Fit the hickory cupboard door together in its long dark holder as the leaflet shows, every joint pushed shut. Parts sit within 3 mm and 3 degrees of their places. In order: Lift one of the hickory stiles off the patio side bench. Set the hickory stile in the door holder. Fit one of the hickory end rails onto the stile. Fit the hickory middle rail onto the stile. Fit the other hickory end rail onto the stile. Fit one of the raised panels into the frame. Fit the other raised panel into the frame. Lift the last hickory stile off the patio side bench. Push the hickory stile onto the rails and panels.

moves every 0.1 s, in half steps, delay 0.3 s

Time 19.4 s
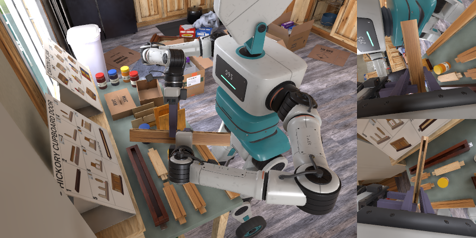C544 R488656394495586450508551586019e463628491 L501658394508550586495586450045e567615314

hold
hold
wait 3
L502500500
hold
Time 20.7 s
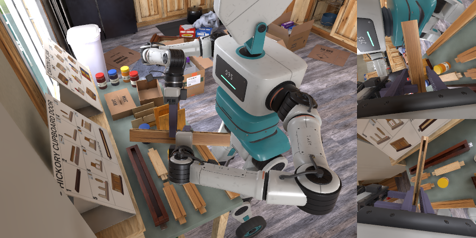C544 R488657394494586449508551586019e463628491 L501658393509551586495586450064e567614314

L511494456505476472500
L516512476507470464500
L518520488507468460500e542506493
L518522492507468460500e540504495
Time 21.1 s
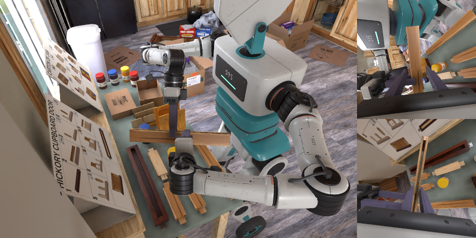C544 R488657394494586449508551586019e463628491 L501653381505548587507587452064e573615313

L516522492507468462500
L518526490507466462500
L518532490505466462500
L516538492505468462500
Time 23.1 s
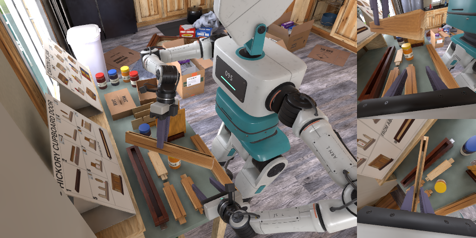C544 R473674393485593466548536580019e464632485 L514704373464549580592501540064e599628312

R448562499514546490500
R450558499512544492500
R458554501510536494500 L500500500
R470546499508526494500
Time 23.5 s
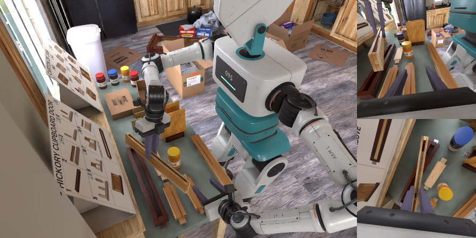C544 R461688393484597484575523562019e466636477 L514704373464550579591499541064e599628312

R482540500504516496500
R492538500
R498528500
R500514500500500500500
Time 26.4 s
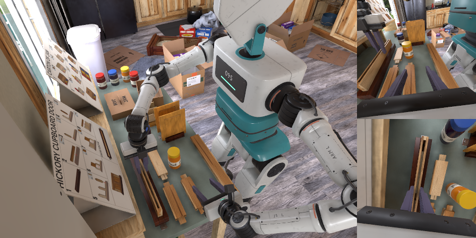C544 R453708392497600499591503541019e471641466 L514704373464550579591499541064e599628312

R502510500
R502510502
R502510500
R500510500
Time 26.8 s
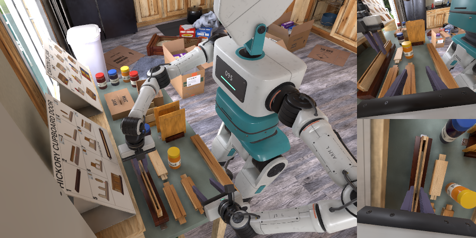C544 R453709392499600500591501541019e472642465 L514704373464550579591499541064e599628312

R500510500
R500510500
R500506500
hold
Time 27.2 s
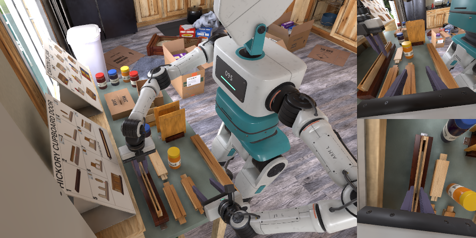C544 R453712392499600500591501541019e473643465 L514704373464550579591500541064e599628312

hold
R500500502
R500500502500500500523
R500502502
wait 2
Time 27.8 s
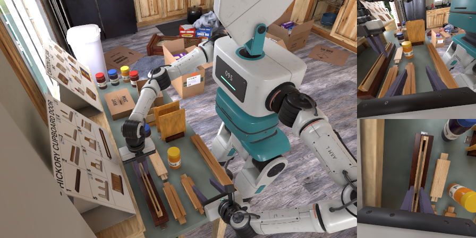C544 R453713392499600500591501541019e473643465 L514704373464550579591500541064e599628312

hold
hold
hold
hold
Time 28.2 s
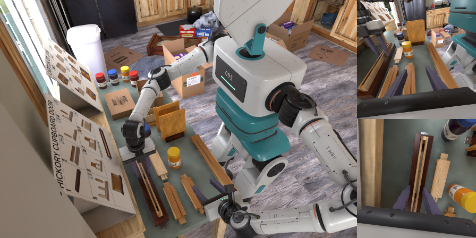C544 R453713392499600500591501541042e473644465 L514704373464550579591500541064e599628312

R500482500 L498498500498504504497
R500460502500500500514 L498496500496508510500
R504444514494500496500 L496494498492514518500e502506502
R507442530484498492500 L494490496485520526500
R509462554472498485500 L492486496481528536500
R515484572464496481500 L490482498477536544500
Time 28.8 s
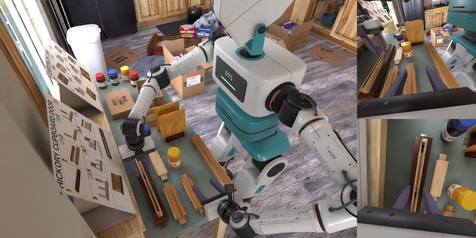C544 R453707393500600499591501541042e471641468 L514704373465550580593505537064e599628312

R516496580460496479500 L490482498477540548500
R516496576460496479500 L490482496477540550500
R515496566464496481500 L490486494477540552500
R513498556472496483500 L490488494475538552500
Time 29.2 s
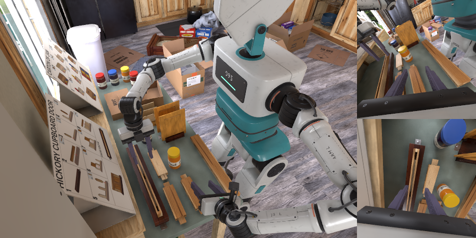C544 R455700405510597478590501543056e465647497 L512701372469552580593536512061e597628312

R509498542480498488500 L490492496477538552500
R505498528486500492500 L490494494477540552500
R504500516490500494500 L490498494477540552500
R504500510494498496500 L492500494477538554500
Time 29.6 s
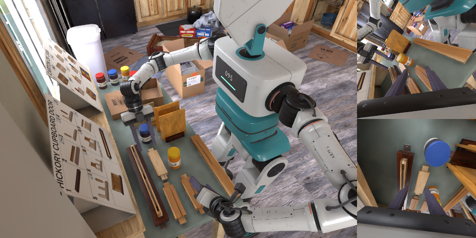C544 R458699419522587456589500545056e470653520 L510698371472555578570567478061e596628312

R502500506 L494502494477538554500
R500500502 L494500494477540552500
L494500496477540552500
L494502496477538554500
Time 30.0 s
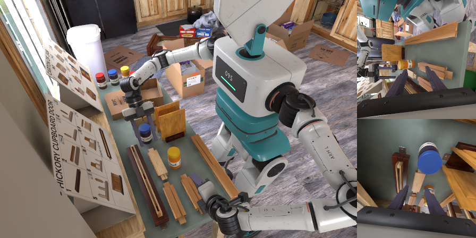C544 R459699422525583450589500546056e472654524 L508697370473558577529581449061e595629311

L494504496477538554500
L496506496477540552500
L498510496477540552500e500500500
L498512496477540552500e502498500
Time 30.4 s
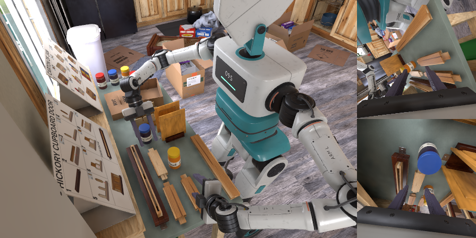C544 R458699423526583450589500546056e472654524 L507698368471561574480572434061e596630312

L500518496477540550500
L502524498477538548500
L502526498479534542500
L504526498481530536500
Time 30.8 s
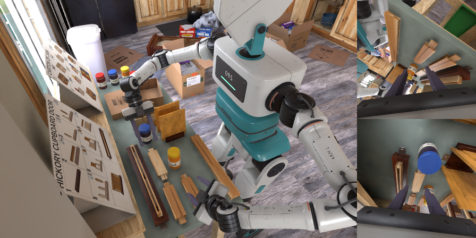C544 R458699423526583450589500546056e472654524 L506700368470562572436543436061e596630312

L504522498485524528500
L502516498488518520500
L500510498492512514500
L500508500496506508500
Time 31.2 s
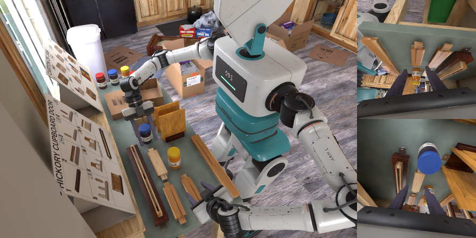C544 R458699423526583450589500546056e472654524 L507705367469564571414512451061e596632312

L502506500498504504500
hold
L500500500500502502500
hold
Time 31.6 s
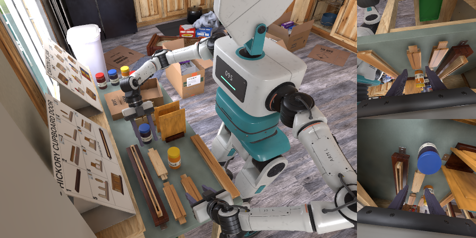C544 R458699423526583450589500546056e472654524 L507708367469564570409501458061e596632312

hold
hold
hold
hold
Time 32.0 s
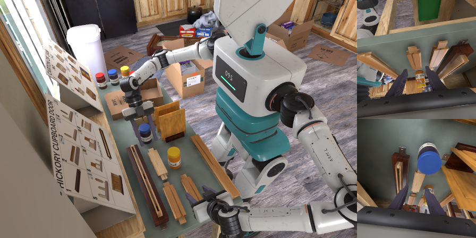C544 R458699423526583450589500546056e472654524 L507708367469564570409500459061e596632312

hold
R500502500
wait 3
L498516504
L496534508
L496544512500498500500
L496544512
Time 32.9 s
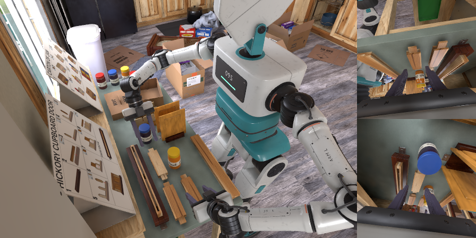C544 R458699423526583450589500546056e472654524 L507708367469564570409500459061e595633312

L496536510
L496522506498500500472
L498512504
hold
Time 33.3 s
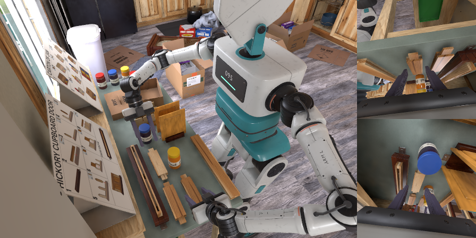C544 R458699423525583450589500546056e472654524 L506717370468564570409500458061e591636312

L500502500
hold
hold
hold
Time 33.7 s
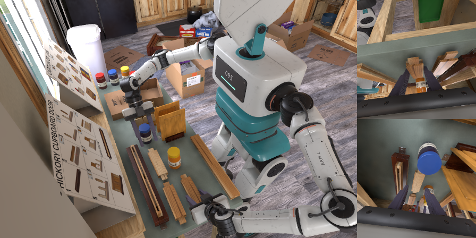C544 R458699423526583450589500546056e472654524 L506720370468565569409500458045e590637312

hold
L500476500
L500450498498502502500e512478498
L492432496490508506500e512466496
L486430494480516508500
L480446492470524511500
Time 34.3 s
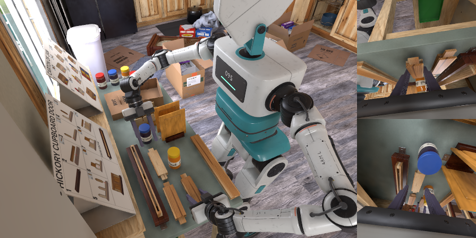C544 R458699422526583450589500546056e472654524 L505714370468565569409499459045e592634312

L476466488464530513500
L474476485462530515500
L472476485462530515500
L472474485460530515500
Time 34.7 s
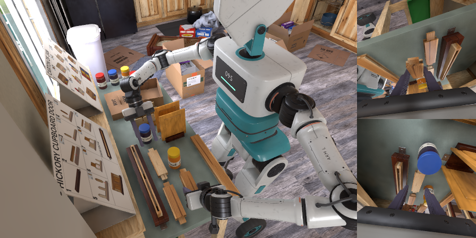C544 R459699423526583450589500546056e472654524 L502703368473577559404485476045e589629311

L472474483460530515500
L472474483462530515500
L472474483462530515500
L470474483460530515500
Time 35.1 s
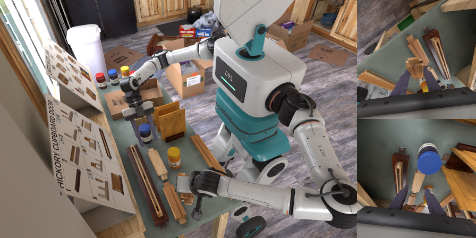C544 R458699423525583450589500546056e472654524 L496698364475589539405471505045e582624311

L470472483460530515500
L470470483460530515500
L470470483462530515500
L468470483462530515500
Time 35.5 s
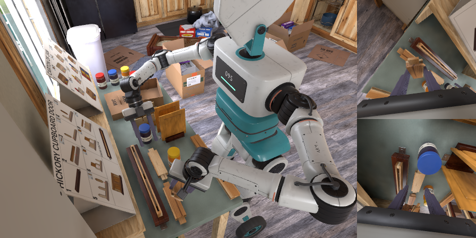C544 R458699423526583450589500546056e472654524 L489692360471594517413467536045e574620312

L468470483460530515500
L468470485460530515500e476472510
L468470483460530515500e478478510
L468468485460530515500e482482508
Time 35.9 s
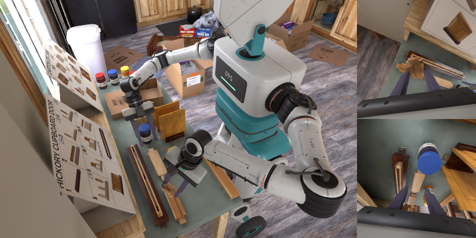C544 R458699423526583450589500546056e472654524 L483685357462593496428473564045e568616314

L468468485462530515500
L470472487466526513500
L476482492472522511500
L484504494480514508500
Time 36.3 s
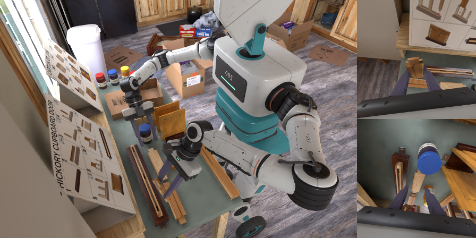C544 R458699423526583450589500546056e472654524 L475678353449584480448489585045e564611316

L492524496490508504500
L496524498
L500516500
L502508500
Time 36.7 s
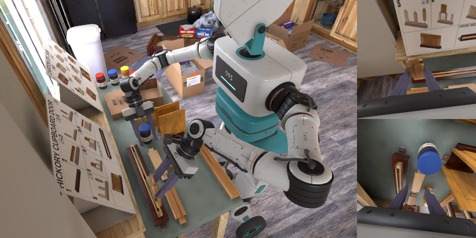C544 R458699423526583450589500546056e472654524 L472679352442577474459500591045e562612316

hold
L500500500
hold
hold
